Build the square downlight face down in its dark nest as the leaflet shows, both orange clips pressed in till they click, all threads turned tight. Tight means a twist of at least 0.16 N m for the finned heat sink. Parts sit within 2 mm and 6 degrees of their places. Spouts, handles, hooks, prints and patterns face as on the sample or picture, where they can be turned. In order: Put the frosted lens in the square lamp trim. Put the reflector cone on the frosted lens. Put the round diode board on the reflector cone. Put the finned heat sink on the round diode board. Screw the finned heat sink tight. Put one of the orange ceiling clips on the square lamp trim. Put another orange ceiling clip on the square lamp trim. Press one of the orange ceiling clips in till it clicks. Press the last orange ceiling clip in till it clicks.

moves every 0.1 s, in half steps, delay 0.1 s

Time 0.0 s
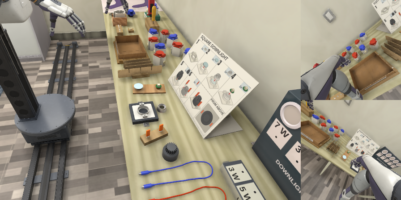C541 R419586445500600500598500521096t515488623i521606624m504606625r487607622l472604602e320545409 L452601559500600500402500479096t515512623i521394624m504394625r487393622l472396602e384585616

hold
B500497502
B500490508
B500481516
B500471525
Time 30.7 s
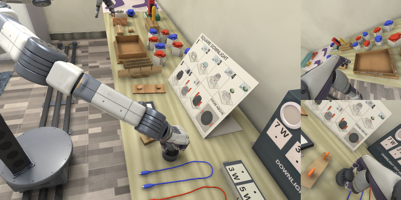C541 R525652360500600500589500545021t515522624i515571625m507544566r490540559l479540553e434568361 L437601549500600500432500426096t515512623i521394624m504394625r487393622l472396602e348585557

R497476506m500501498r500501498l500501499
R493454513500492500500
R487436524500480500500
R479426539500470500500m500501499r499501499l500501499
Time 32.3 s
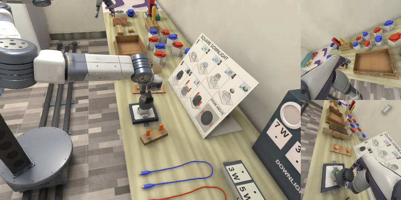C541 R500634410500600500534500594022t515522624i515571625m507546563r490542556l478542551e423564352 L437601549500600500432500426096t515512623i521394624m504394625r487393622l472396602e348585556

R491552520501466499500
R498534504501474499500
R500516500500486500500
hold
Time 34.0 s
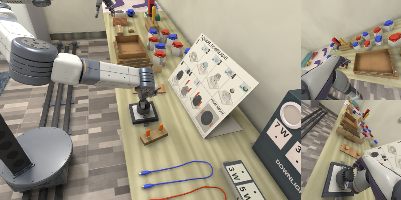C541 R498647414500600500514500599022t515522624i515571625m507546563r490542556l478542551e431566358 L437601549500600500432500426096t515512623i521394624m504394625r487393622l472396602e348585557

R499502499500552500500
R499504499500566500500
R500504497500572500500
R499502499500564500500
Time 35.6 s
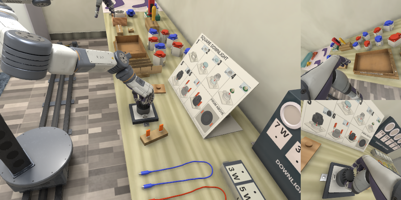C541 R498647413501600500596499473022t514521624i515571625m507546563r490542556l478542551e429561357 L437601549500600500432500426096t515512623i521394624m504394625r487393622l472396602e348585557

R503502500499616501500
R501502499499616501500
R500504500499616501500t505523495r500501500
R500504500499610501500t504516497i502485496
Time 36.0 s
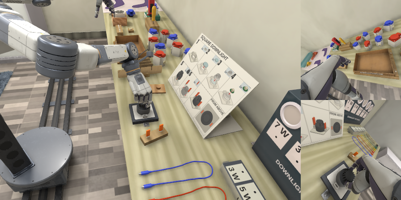C541 R498647413501600500549500413022t513521624i515570625m507546563r490542556l478542551e440569369 L437601549500600500432500426096t515512623i521394624m504394625r487393622l472396602e348585557

R500502500499578501500t501505499i500496499
R500502500500532503500t500499500i500501500r500499500
R500502500500466503500t500497500i500503500
R500500500500414503500t501496500i501505500
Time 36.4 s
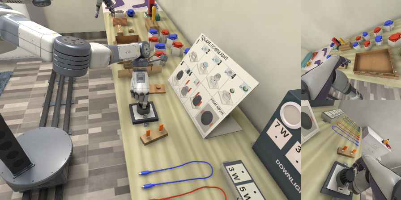C541 R498647413500600500510500400025t512519624i515572625m507546563r490542556l478542551e446573378 L437601549500600500432500426096t515512623i521394624m504394625r487393622l472396602e348585557

R499498499500384500500i500503500
R499496499500378500500t500498500i500502500
R497498500500378500500t501500500i500501500m500499505r500499502l500499501e439460425
R500500500500378500500i500501500m500499506r500499506l501498505
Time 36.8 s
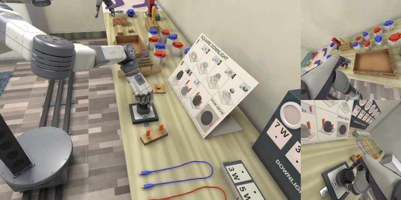C541 R498647413500600499576499435030t513516624i515576625m507545563r490541556l478542551e439568367 L437601549500600500432500427096t515512623i521394624m504394625r487393622l472396602e348585557

R501500501501378501500t502501500m500500506l500499504e438462441
R500498500501384501500m500500506l500499503
R500498500503406500500m500499505r500500502l500500502
R500500500501428499500r500500502
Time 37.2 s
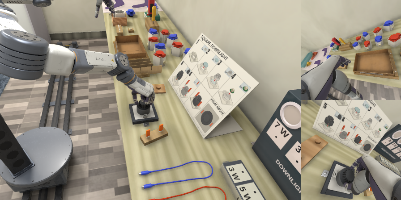C541 R498647413499600499600501510029t515517624i515577625m507545571r490540562l478540555e428560356 L437601549500600500432500427096t515512623i521394624m504394625r487393622l472396602e348585557

R501498501501440499500m499499502r500500502l501500502
R501500499503442500500r500500502
R501500499503448500500m500500501r500500502l500500502
R501500499501454499500r500500502
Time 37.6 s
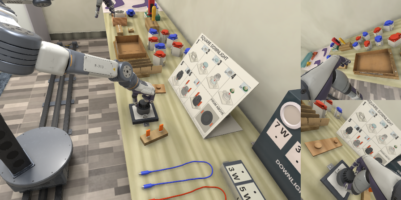C541 R498647413500600500587500550028t515517624i515577625m506543574r490540564l479540558e425556354 L437601549500600500432500426096t515512623i521394624m504394625r487393622l472396602e348585557

R501498499499456499500
R501500499499456499500
R501500501500456500500l501499501
R499502501501450501500
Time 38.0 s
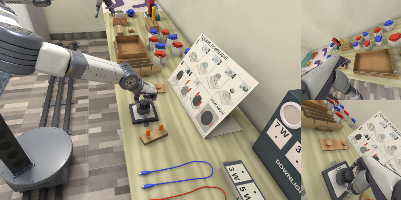C541 R498647413501600499568500573028t515517624i515577625m506543574r490540566l478540559e425556354 L437601549500600500432500426096t515512623i521394624m504394625r487393622l472396602e348585557

R499500501501438501500
R499500501500426500500
R500500503500414500500
R500500503500400500500
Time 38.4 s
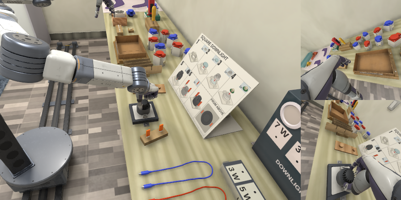C541 R498647413500600500531500595028t515517624i515577625m506543574r490540566l479539560e428562356 L437601549500600500432500426096t515512623i521394624m504394625r487393622l472396602e348585557

R500500503500396500500t500505500i500495500
R501500501500414500500
R500500500500444500500i500495500
R499500499500472500500t500501500i500498500
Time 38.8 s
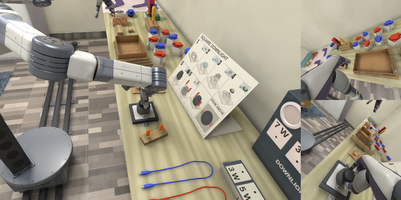C541 R498647414500600501469499595024t515520624i515574626m506543574r490540566l479539560e438568366 L437601549500600500432500426096t515512623i521394624m504394625r487393622l472396602e348585557

Rt500509498i501490498m500500498r500500498l500501499
Rt501517497i502483496m500500497r500500497l501500497
Rt501513498i502487497m500500497
R499500499499502501500t500508499i501491499m500500497r500500497l501500497
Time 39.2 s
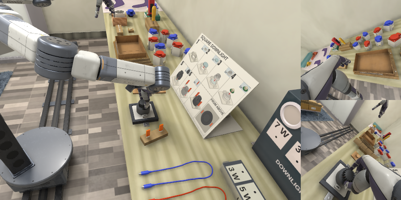C541 R498647414500600501462499593022t515521624i515572625m507544572r490540564l479539558e440569368 L437601549500600500432500426096t515512623i521394624m504394625r487393622l472396602e348585557

R499502499500514500500m500500497r500500497
R499502499500530500500m500500497l500500497
R497504497500562500500t501509498i501490498m500500497r500500497l500500498
R499504499500592500500t502511498i501488497m500500497l500500498
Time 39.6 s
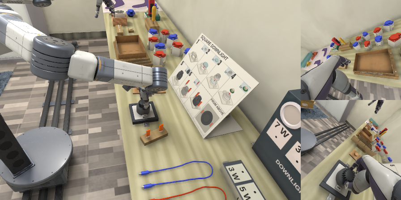C541 R498647414500600500475500597022t514521624i515572626m507544568r490540561l479539555e438568366 L437601549500600500432500427096t515512623i521394624m504394625r487393622l472396602e348585557

R499502499500602500500t503514497i502486497m500500497r500501497l500501498
R499502499500596500500t503516497i502484496m500500497l500501498
R499504499500586500500t504518496i503482496r500501498
R499502499500570500500t504520495i502480494m500501498r500501498l500501499
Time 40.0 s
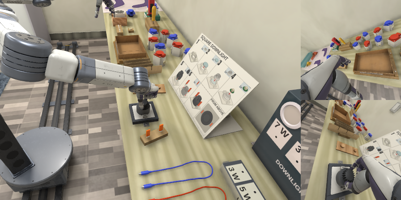C541 R498647413500600500540500592022t513521624i515572625m507544565r490541558l479540552e429562357 L437601549500600500432500427096t515512623i521394624m504394625r487393622l472396602e348585557

R499502499501554499500l500501499
R500502500501544499500r499501499
R500502500500540500500i503480495m500501499r499501499l500501499
R499502501500540500500
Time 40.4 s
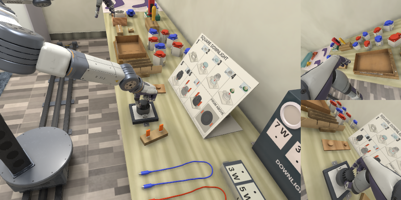C541 R498647413500600500570500571022t515522624i514572625m507545563r490542556l478541551e426556355 L437601549500600500432500426096t515512623i521394624m504394625r487393622l472396602e348585557

R497502503500540500500t502517496i503482496r500501499e499484501
R497502503500544500500t502519496i503480495
R499502501500548500500t503519496r500501500
R500502500500548500500t504519496
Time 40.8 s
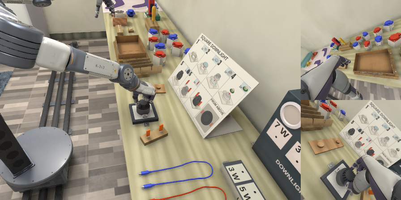C541 R498647413500600500589500545022t514522624i514572625m507545562r490543556l478542551e426553355 L437601548500600500432500427096t515512623i521394624m504394625r487393622l472396602e348585556

R500502500500550500500
R500502500500558500500
R501502501500582500500
R501502501500604500500
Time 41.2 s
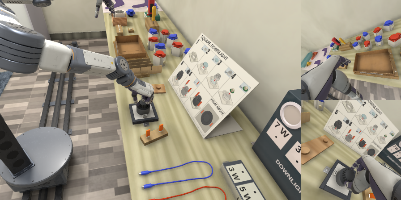C541 R498647413500600500599500513022t515522624i514572625m507545562r490543556l478542551e427556355 L437601549500600500432500426096t515512623i521394624m504394625r487393622l472396602e348585557

R501502501500618500500
R501502501500620500500
R500502500499622501500
R500502500499622501500
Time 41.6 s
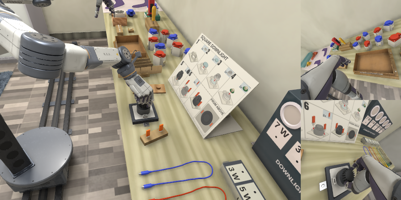C541 R498647413501600501579500439022t514521624i514571625m507545562r490543556l478542551e435564362 L437601549500600500432500426096t515512623i521394624m504394625r487393622l472396602e348585557

R500502500499622501500e555542575
R500502500499610501500t502514497i502488497
R501500501499576501500t500503500i500497500
R500502500500526503500t500499500i500502500
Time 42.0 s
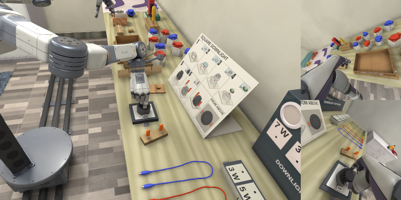C541 R498647413501600500515500401023t514521624i514571625m507545562r490543556l478542551e445573376 L437601549500600500432500426096t515512623i521394624m504394625r487393622l472396602e348585557

R501500499500460503500t501497500i500503500
R500500497499410501500t501497500i500503500
R499500499500386500500
R497498500500380500500
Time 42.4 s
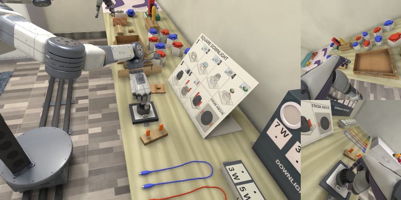C541 R498648413500600499545499411028t514517624i514575625m507545562r490543556l478542551e443572373 L437601549500600500432500427096t515512623i521394624m504394625r487393622l472396602e348585557

R499498501500380500500
R499498501500378500500t501500500i501501500m500499504r500498504l500499503
R500500500501378501500m500498507r500499503
R500500500501388501500m500498507r500498507l501498506
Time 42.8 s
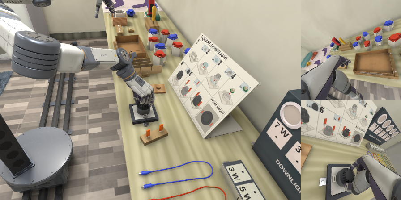C541 R498647413500600499596500474028t514517624i515576625m507545565r490542558l478541552e433563360 L437601549500600500432500427096t515512623i521394624m504394625r487393622l472396602e348585557

R500500500501410499500i500501500m500499507l500499503
R500498500501430499500m500500505r500500504l500500503
R500500500503442500500r500500502l500500502
R501498499503444500500r500500502
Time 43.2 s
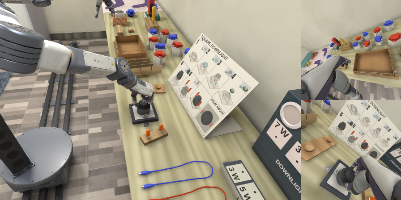C541 R497647413500600499595500532028t515517624i515577625m507543573r490541563l478540557e426556355 L437601549500600500432500426096t515512623i521394624m504394625r487393622l472396602e348585557

R501500499501450499500
R503498500500456500500l501500501e503496503
R501500499500460500500r500500501
R501500501500460500500m500500501
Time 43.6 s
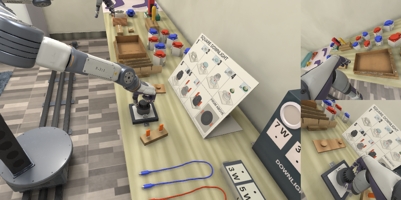C541 R498647413500600500579500561028t515517624i515577625m507543574r490541565l478540558e426552356 L437601549500600500432500426096t515512623i521394624m504394625r487393622l472396602e348585557

R500502500500460500500l500499501
R499500501500458500500
R499500501500444500500
R499500501500430500500
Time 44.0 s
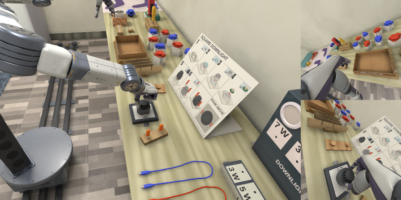C541 R498647413500600500559500581028t515517624i515577625m507543574r490541566l478539559e426557355 L437601549500600500432500427096t515512623i521394624m504394625r487393622l472396602e348585557

R500500503500420500500
R501500501500406500500
R501500501500394500500t500505500i500495500
R500500500500406500500
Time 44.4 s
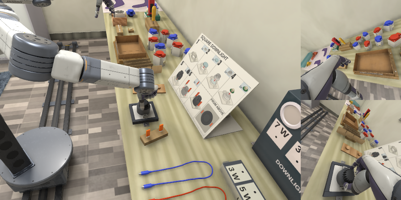C541 R498647413500600500504500600028t515517624i515577625m507543574r490541566l478539559e432564359 L437601549500600500432500426096t515512623i521394624m504394625r487393622l472396602e348585557

R499500501500432500500t500505500i500495500
R499502499500476500500t500502500i500498500
R499502499500516500500t500510498i501490498m500500498r500500499l501500499
R500504497499562501500t501518496i502482496m500500497r500500497l501501497
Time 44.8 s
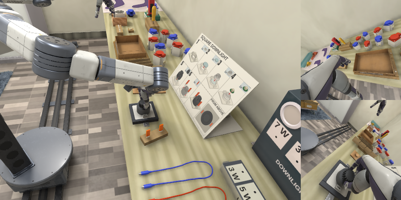C541 R498647414501600501469499595023t515520624i515573626m507543574r490541566l478539559e439568367 L437601549500600500432500426096t515512623i521394624m504394625r487393622l472396602e348585557

R500504497499594501500t502521495i503479494m500500497
R500502497500604500500t503521495i503478494m500500497r500500497l501500497
R500502497500596500500m500500497r500500497l501500498
R500502497500586500500m500500497l500500498
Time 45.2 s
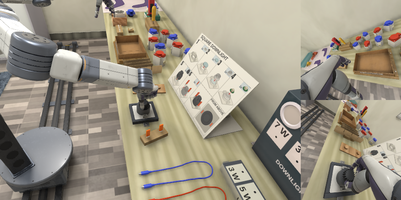C541 R498648413500600500527500596021t514522624i516572625m507543571r490541562l479540556e431563359 L437601549500600500432500427096t515512623i521394624m504394625r487393622l472396602e348585557

R501502499501566499500m500500497r500500497l500500498
R500502500500548497500
R500502500499538499500m500500497r500501497l500501498
R500502497500536500500
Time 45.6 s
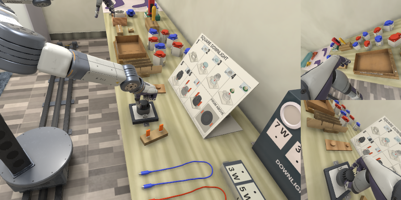C541 R498648413501600500565500576021t515522624i516572625m507543567r490540559l479540554e427556355 L437601549500600500432500426096t515512623i521394624m504394625r487393622l472396602e348585557

R500502497500538500500m500500497r500501498l500501498
R500502500500538500500e503482506
R499502501501538501500m500501498r500501498l500501499
R500502500501542501500
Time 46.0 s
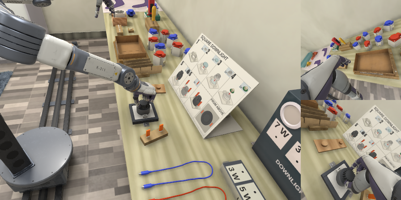C541 R498648413501600499582500558021t515522624i516572625m507544564r490541557l478541552e427551357 L437601549500600500432500426096t515512623i521394624m504394625r487393622l472396602e348585557

R501502499500546500500
R501502499500546500500
R500502500500544500500
R500502500500556500500
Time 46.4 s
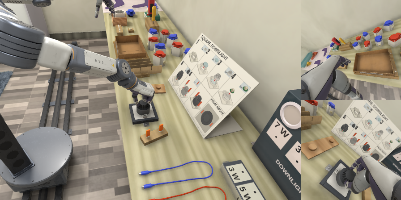C541 R498648413500600500595500531021t515522624i516572625m507544563r490542556l478542551e427553356 L437601549500600500432500427096t515512623i521394624m504394625r487393622l472396602e348585557

R501502499500582500500
R501502499500606500500
R501502499500618500500
R501502499499622501500
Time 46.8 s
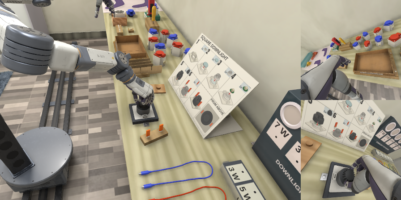C541 R498648413500600500596500474021t515522624i516572625m507544563r490542556l478542551e430559358 L437601549500600500432500426096t515512623i521394624m504394625r487393622l472396602e348585557

R501502499499620501500
R501502499499622501500
R499502499499622501500
R499502499499608501500t502514497i501488497
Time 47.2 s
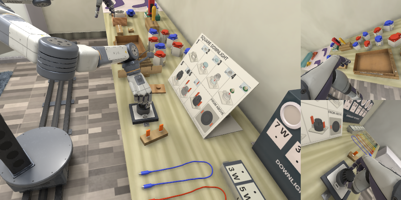C541 R498648413501600500546500411022t515521624i516571625m507544563r490542556l478542551e440570369 L437601549500600500432500426096t515512623i521394624m504394625r487393622l472396602e348585557

R500502500499570501500t501502500i500498500e525522543
R500500500499520501500t500498500i500502500
R500500500501454501500t500496500i500504500
R499500499501406501500t501497500
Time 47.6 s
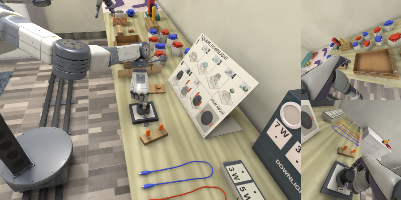C541 R498648413500600499512499401025t515519624i515573625m507544563r490542556l478542551e446576378 L437601549500600500432500427096t515512623i521394624m504394625r487393622l472396602e348585557

R499498499500382500500
R500498500500378500500
R500498500500380500500m500499503r500499502l500499501
R500498500500378500500i500501500m500500506r500497503l500499503
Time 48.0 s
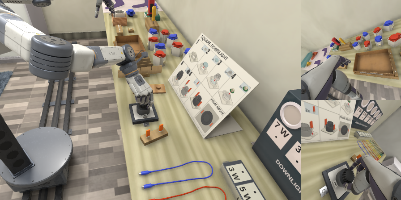C541 R498648413500600499585500447028t515516624i515575625m507544564r490542556l478541551e435564363 L437601549500600500432500427096t515512623i521394624m504394625r487393622l472396602e348585557

R499500501500380500500m500499507r500499506e446446452
R499500501501388501500m500500506r500499504l501498506
R500498500503410500500i500501500m500500505r500500503l500500503
R501498499503432500500t500501500r500500502l500500503
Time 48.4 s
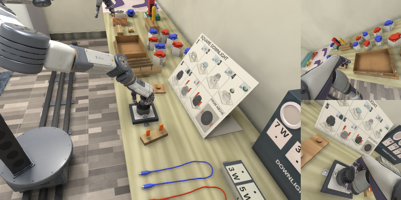C541 R497648413500600499599501512029t515516624i515576625m507543571r490540562l478539556e428557357 L437601549500600500432500426096t515512623i521394624m504394625r487393622l472396602e348585557

R501500501503442500500r500500502l500500502
R501500501503446500500m500500501r500500502
R503498500501452499500r500500502
R503498497500460497500r500500502l501500501
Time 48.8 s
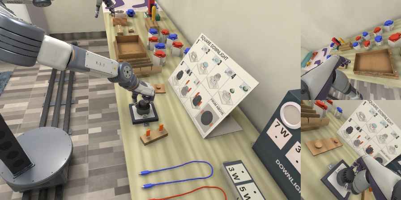C541 R498648413500600500587500550028t515517624i515577625m507544574r490540564l478539558e427552356 L437601549500600500432500426096t515512623i521394624m504394625r487393622l472396602e348585557

R501500499499464499500e499510496
R500500500500464500500
R500500503500464500500
R500500500500464500500
